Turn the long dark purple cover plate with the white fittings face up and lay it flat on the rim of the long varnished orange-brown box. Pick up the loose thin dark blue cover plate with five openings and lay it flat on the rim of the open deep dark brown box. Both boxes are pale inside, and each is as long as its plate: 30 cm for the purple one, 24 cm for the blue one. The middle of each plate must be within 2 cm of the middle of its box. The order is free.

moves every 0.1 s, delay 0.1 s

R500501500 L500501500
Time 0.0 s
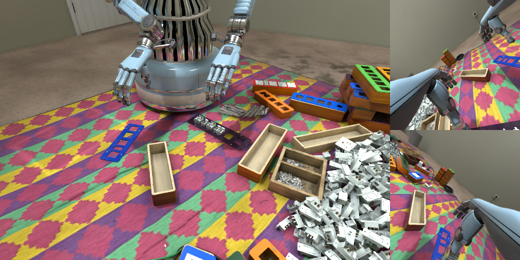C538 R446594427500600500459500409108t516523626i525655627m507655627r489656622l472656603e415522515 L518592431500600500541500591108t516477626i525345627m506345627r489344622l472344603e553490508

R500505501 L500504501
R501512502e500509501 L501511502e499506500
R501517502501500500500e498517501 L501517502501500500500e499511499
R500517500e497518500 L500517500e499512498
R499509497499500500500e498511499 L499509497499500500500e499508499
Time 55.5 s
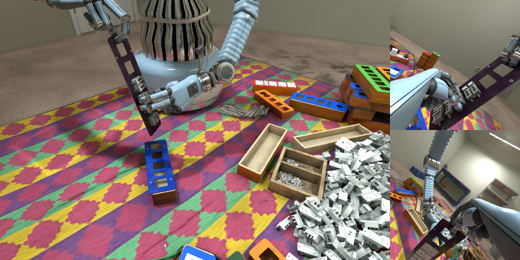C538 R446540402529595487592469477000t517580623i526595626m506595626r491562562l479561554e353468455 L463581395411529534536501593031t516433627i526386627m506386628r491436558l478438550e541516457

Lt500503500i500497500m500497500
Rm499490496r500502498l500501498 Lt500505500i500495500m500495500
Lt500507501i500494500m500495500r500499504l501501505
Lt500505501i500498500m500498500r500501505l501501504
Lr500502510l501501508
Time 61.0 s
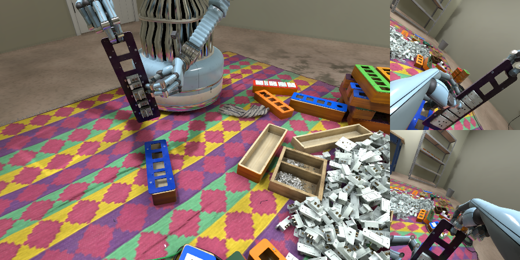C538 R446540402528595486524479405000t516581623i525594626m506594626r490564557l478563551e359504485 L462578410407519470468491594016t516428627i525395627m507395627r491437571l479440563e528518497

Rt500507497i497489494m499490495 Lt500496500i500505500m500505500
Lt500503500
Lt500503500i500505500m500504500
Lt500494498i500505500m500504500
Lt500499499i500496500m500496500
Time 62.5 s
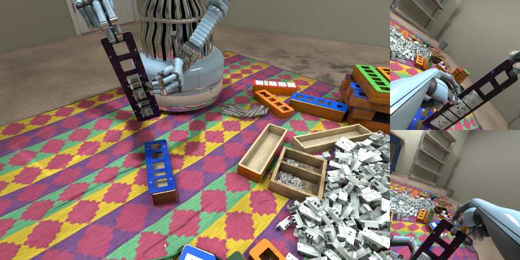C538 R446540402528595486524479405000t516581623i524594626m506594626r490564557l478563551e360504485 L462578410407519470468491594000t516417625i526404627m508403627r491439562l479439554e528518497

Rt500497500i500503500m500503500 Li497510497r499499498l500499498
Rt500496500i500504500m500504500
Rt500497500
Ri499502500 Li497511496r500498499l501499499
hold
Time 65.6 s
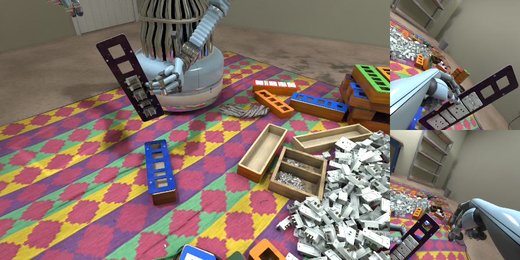C538 R419525414528595486524479405026t516568627i526610627m507610627r490563572l480560562e339478504 L463578409407518469467491594000t516416625i525404627m508403627r490435558l478437551e528518497

L519497488501491509500
L523496485501489511500
L526497482501487512500
L527498483502486513500
L528498485502486513500
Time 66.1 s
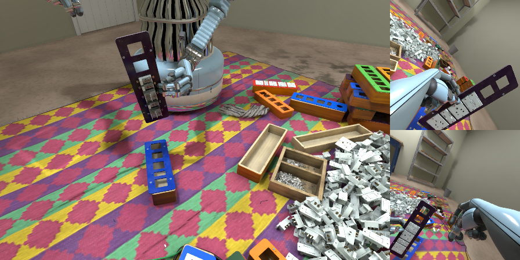C538 R419525414528595486524479405026t516568627i526610627m507610627r490563572l480560562e339478504 L474575401412503453453483587000t517416625i525404627m508403626r490435558l478437551e527518496

L529499486501486512500
L529501487501486512500e498501498
L529502489501487513500e504501494
L529503490501487513500e507501492
L529504491502486512500e508500490
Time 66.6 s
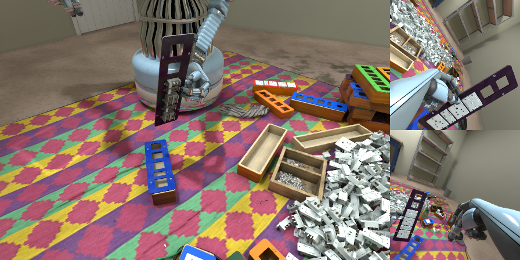C538 R419525414528595486524479405026t516568627i526610627m507610627r490563572l480560562e339478504 L491574393428485432439467572000t517416625i525404627m508403626r490435558l478437551e526519494

L529505492502486512500e508500490
L529507493501487512500e503501494
L529508494501487513500e497502499
L528508496501486513500e495501501
L527510498502486512500e499501497
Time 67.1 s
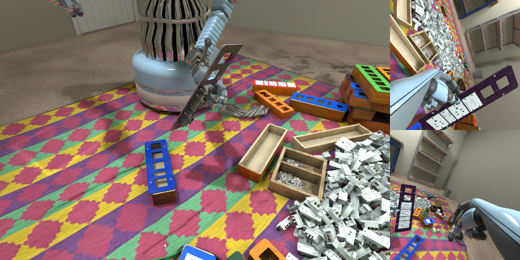C538 R419525414528595486524479405026t516568627i526610627m507610627r490563572l480560562e339478504 L508576388453473416433450554000t517416625i525404627m508403626r490435558l478437551e528520490

L527511499502487512500e503500495
L527511499501487513500e501500496
L525512500501486513500
L524514502502486512500
L523515503502487512500e502501496
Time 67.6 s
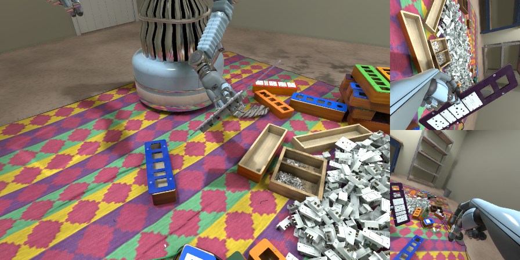C538 R419525414528595486524479405026t516568627i526610627m507610627r490563572l480560562e339478504 L524582387483467407435433535000t517416625i525404627m508403626r490435558l478437551e527521487

L522515504501487513500e505500494
L521515504501487513500e500501496
L520516505502486512500e496502499
L518517507502487512500e495502499
L516517507501487513500e500501496
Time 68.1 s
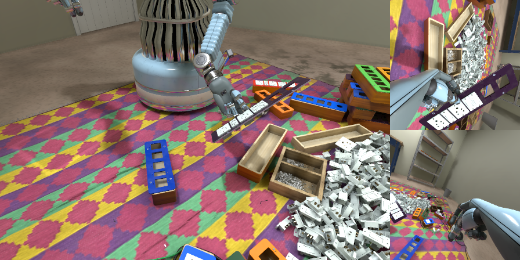C538 R419525414528595486524479405026t516568627i526610627m507610627r490563572l480560562e339478504 L538590389515470406446418518000t517416625i525404627m508403626r490435558l478437551e527522485

L515517508501486513500e504500493
L514519508502487512500
L512518508502487512500
L510518509502487513500
L508518509501487513500
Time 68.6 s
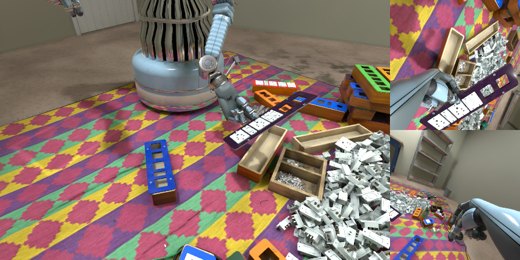C538 R419525414528595486524479405026t516568627i526610627m507610627r490563572l480560562e339478504 L548600394544479413464407504000t517416625i525404627m508403627r490435558l478437551e526523482

L507519510501487512500
L506519510502486512500
L505518510502486513500
L502517509501487513500
L501518510501487512500
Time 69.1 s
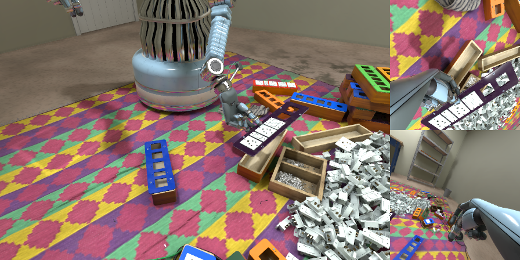C538 R419525414528595486524479405026t516568627i526610627m507610627r490563572l480560562e339478504 L552611400568495427488401495000t517416625i525404627m508403627r490435558l478437551e523524480

L499517509502488512500t503485493
L499515507503489513500e505500493
L502513505505491513500e510498492
L503510500507494513500e499501494
L502504491505497511500e474508496
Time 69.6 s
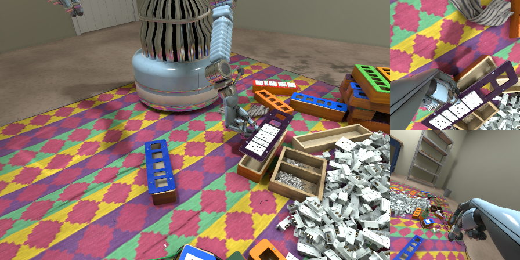C538 R419525414528595486524479405026t516568627i526610627m507610627r490563572l480560562e339478504 L553620406581517444513401490000t517417625i525404627m508403627r490435558l478437551e524524476

L501502494503499507500e452511497
L505501499503500504500e444509490
L507501500503500503500e444505478
L501505506504500503500e447501470
L497506509505500503500e458498469
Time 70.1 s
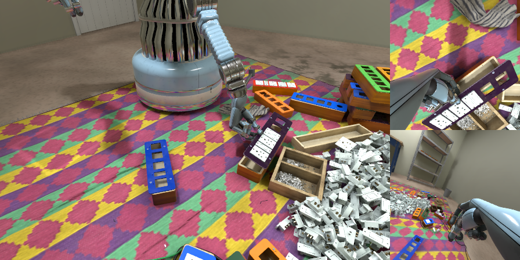C538 R419525414528595486524479405026t516568627i526610627m507610627r490563572l480560562e339478504 L555622403579534448529406483000t517417625i525404627m508403627r490435558l478437551e496528466

L496505506504500503500e472496472
L498502501502500502500e485497482
L499501501
hold
hold
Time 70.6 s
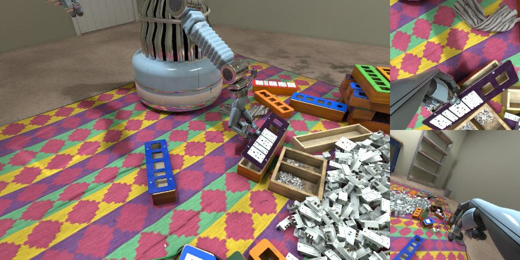C538 R419526414528595486524479405026t516568627i526610627m507610627r490563572l480560562e339478504 L554624405577540449533408478000t517417625i525404627m508403627r490435558l478437551e489527459

hold
L500501499
L501503499t503487495i498508497m498510497e496499494
L503504500499500500500t503489495i499507497m498509497e492497486
L511503499498500499500t503490496i499506498m498507498e490493469
L509505500498500499500t502491496m499506498e488488454
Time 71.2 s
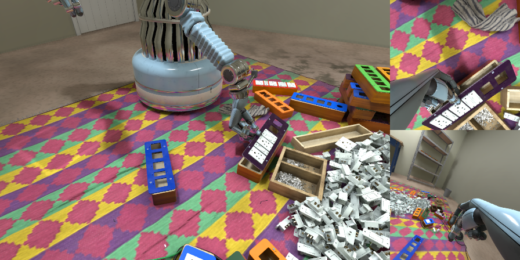C538 R419525414528595486524479405026t516568627i526610627m507610627r490563572l480560562e339478504 L555625405577539449533408479000t517417625i525404627m507403627r490435558l478437551e488527455

L492511502499500502500i499505498e488485453
L483514503t501492497m500505498e493491473
L490512501500500501500e500499494
L497510502e504504506
L497509503i499504499e504504510
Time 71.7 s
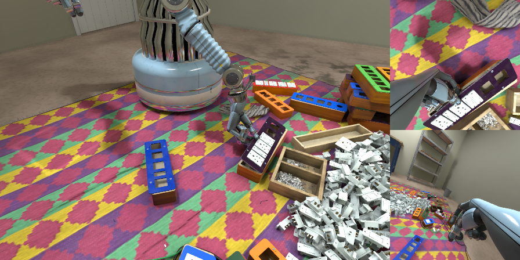C538 R419525414528595486524479405026t516568627i526610627m507610627r490563572l480560562e339478504 L553630406576539448534408481000t517418625i526404627m506403627r490435558l478437551e485522440

L496509503t502493497e503503508
L496509503e504502505
L497509502t501493497e504503507
L497508502e505504510
L497508502m500502500e504503508
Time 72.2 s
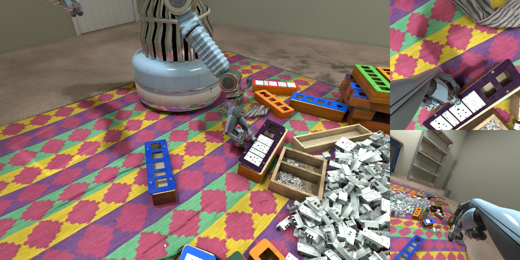C538 R419525414528595486524479405026t516568627i526610627m507610627r490563572l480560562e339478504 L552633407576538448533408481000t517419626i526404627m506405626r490435558l478437551e488524444

L497508502
L497508502
Lt500490496i499502499m500501499
hold
hold
L497506502t501493498
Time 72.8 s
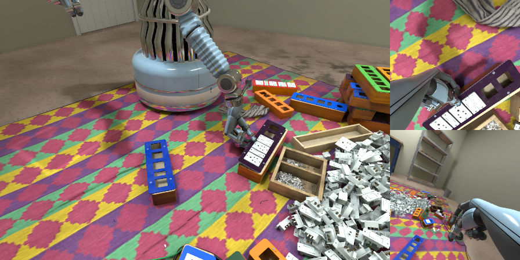C538 R419525414528595486524479405026t516568627i526610627m507610627r490563572l480560562e339478504 L551634407577537448533407482000t516421626i525406626m506407626r490435558l478437551e488525446

L497506503502501502500t500498499i500501500
L497505504t500501500i500499500m500499500l500500501
L498503505502501502500t501502499i500496500m500496500l500500501
L498501506503501501500t501503499i500492500m500491500r500500501
R500500500 L500498503502501500500t501503501i500489501m500487500r500499504l501500502
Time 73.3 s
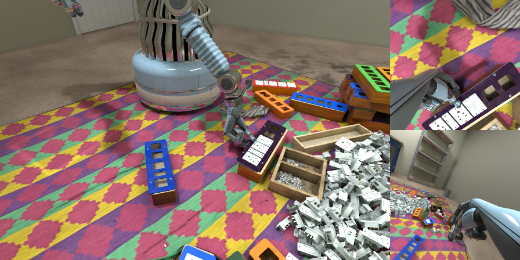C538 R419526414528595486524479405026t516568627i526610627m507610627r490563572l480560562e339478504 L551635409576540448534408479004t516424626i525404626m506404626r490435558l478437552e488525447

L498498503501501500500t500506501m500490501r500502508l502502505
L497499504501501500500m501495501r500501505l501501504
L494499505t500501499i501498500r500503506l501501507e489498499
L495498505500500499500r500502505
L498497504499500498500t500501499l502501504e493502514
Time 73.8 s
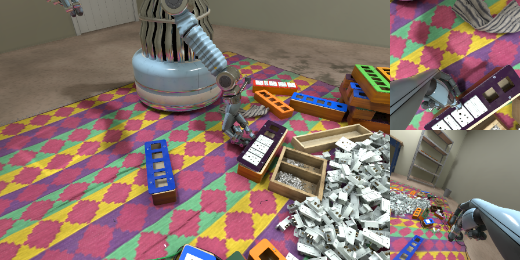C538 R419525414528595486524479405026t516568627i526610627m507610627r490563572l480560562e339478504 L549633411575541448533409477018t516428626i526393627m507393627r490438568l479439560e484524447

L499496501499500498500t500501500r500500503l501500502e498504526
L500498499499500498500r500499502e501503518
L504500496l501500501e502501503
L508501495r500499501e504500495
L508501495r500499501e504500493
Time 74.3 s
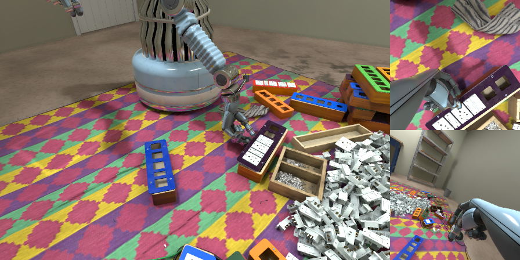C538 R419525414528595486524479405026t516568627i526610627m507610627r490563572l480560562e339478504 L550631410576538447531407478019t516429626i526393627m507394627r491438571l479440563e484526453

L506501496e503499493
L504501497e501499494
L502501498e500499496
Le499500499
hold
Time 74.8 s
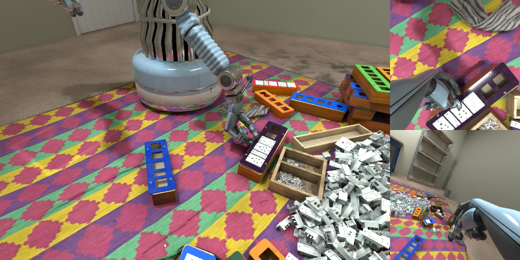C538 R419525414528595486524479405026t516568627i526610627m507610627r490563572l480560562e339478504 L552631409576538447531407478019t516429626i526393627m507393628r491437571l479440563e486525450

L500501500
hold
L500502500
L500503500e498499497
L499503501m499501499e498499495
L497503502e497498497
L496502503e495499501
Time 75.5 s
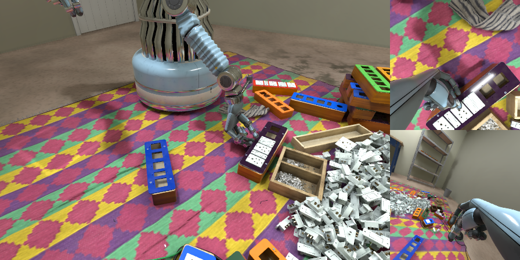C538 R419525414528595486524479405026t516568627i526610627m507610627r490563572l480560562e339478504 L552632409576538447531407478019t516429626i526393627m507393628r491437571l479440563e486525449

L494498504500500501500t500501501i500495500m500496499e490499503
L491489505502500503500t500510501i500490500m500488499e481496498
L490480506504500506500t500510501m501489500e474491488
L490469507506500508500t499512501m501494501e471486477
L490462508507500510500t500503500e473481469
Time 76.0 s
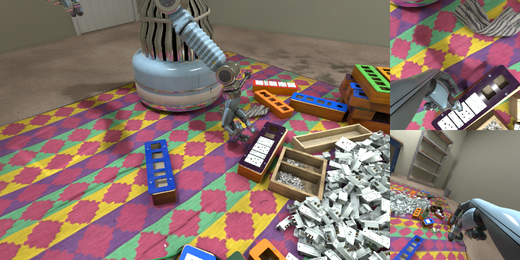C538 R419525414528595486524479405026t516568627i526610627m507610627r490563572l480560562e339478504 L548627411574543448535410476035t516436628i526385627m506383626r491437571l479440563e479523447

L492466507507499509500e481482470
L495476505505499506500e489486476
L497488503503499503500e495492485
hold
hold
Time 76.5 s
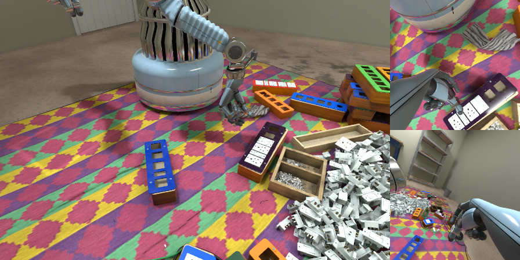C538 R419525414528595486524479405026t516568627i526610627m507610627r490563572l480560562e339478504 L543613415567557453547418468040t516439628i526383627m507382627r491437571l479440563e470516435

L500501499500500500500
hold
hold
hold
hold
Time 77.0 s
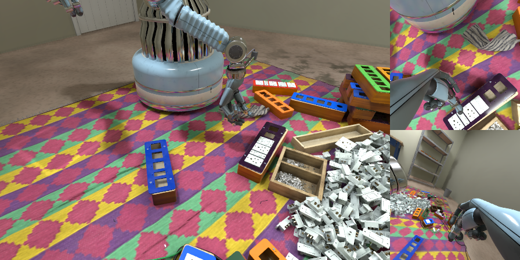C538 R419525414528595486524479405026t516568627i526610627m507610627r490563572l480560562e339478504 L544613415567558453547418467040t516439628i526383627m507382627r491437571l479440563e470516434

hold
hold
hold
hold
hold
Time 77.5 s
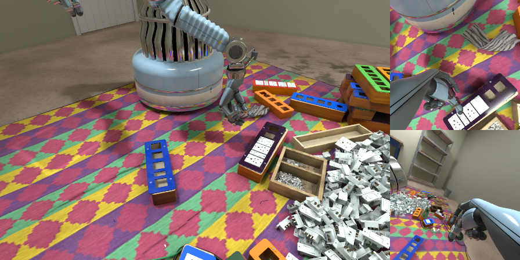C538 R419525414528595486524479405026t516568627i526610627m507610627r490563572l480560562e339478504 L544613415567558453547418467040t516439628i526383627m507382627r491437571l479440563e470516434

done
